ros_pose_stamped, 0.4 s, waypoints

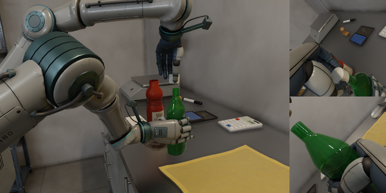R 624 166 103, 71 70 -11, 70 -71 0, 35, tips 15 25 121, 21 76 123, 4 74 122, -12 77 119, -29 100 99. L 602 152 253, 0 0 -100, -29 -96 0, 26, tips 14 -27 122, 21 -68 123, 4 -68 122, -12 -64 119, -27 -66 108. Camera 331 -469 374, 26 93 -26, 96 -28 -5
right_pose: {position: {x: 0.6238, y: 0.1656, z: 0.1027}, orientation: {x: -0.689, y: -0.284, z: -0.617, w: 0.253}}
right_gripper: {position: 0.0352}
right_thumb: {thumb_x: 0.0154, thumb_y: 0.0245, thumb_z: 0.1208}
right_index: {index_x: 0.0210, index_y: 0.0756, index_z: 0.1229}
right_middle: {middle_x: 0.0040, middle_y: 0.0738, middle_z: 0.1216}
right_ring: {ring_x: -0.0120, ring_y: 0.0770, ring_z: 0.1190}
right_little: {little_x: -0.0289, little_y: 0.0998, little_z: 0.0993}
left_pose: {position: {x: 0.6024, y: 0.1516, z: 0.2534}, orientation: {x: 0.989, y: -0.148, z: -0.001, w: 0.002}}
left_gripper: {position: 0.0262}
left_thumb: {thumb_x: 0.0145, thumb_y: -0.0271, thumb_z: 0.1218}
left_index: {index_x: 0.0210, index_y: -0.0683, index_z: 0.1231}
left_middle: {middle_x: 0.0042, middle_y: -0.0682, middle_z: 0.1224}
left_ring: {ring_x: -0.0124, ring_y: -0.0635, ring_z: 0.1192}
left_little: {little_x: -0.0272, little_y: -0.0655, little_z: 0.1079}

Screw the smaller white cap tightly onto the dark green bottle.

right_pose: {position: {x: 0.6239, y: 0.1660, z: 0.1027}, orientation: {x: -0.690, y: -0.284, z: -0.616, w: 0.252}}
right_gripper: {position: 0.0205}
right_thumb: {thumb_x: 0.0176, thumb_y: 0.0494, thumb_z: 0.1118}
right_index: {index_x: 0.0205, index_y: 0.0591, index_z: 0.1203}
right_middle: {middle_x: 0.0041, middle_y: 0.0690, middle_z: 0.1202}
right_ring: {ring_x: -0.0117, ring_y: 0.0732, ring_z: 0.1185}
right_little: {little_x: -0.0290, little_y: 0.0998, little_z: 0.0994}
left_pose: {position: {x: 0.6051, y: 0.1481, z: 0.2456}, orientation: {x: 0.989, y: -0.148, z: -0.001, w: 0.002}}
left_gripper: {position: 0.0108}
left_thumb: {thumb_x: 0.0152, thumb_y: -0.0344, thumb_z: 0.1198}
left_index: {index_x: 0.0208, index_y: -0.0620, index_z: 0.1222}
left_middle: {middle_x: 0.0039, middle_y: -0.0659, middle_z: 0.1223}
left_ring: {ring_x: -0.0124, ring_y: -0.0639, ring_z: 0.1192}
left_little: {little_x: -0.0273, little_y: -0.0659, little_z: 0.1080}
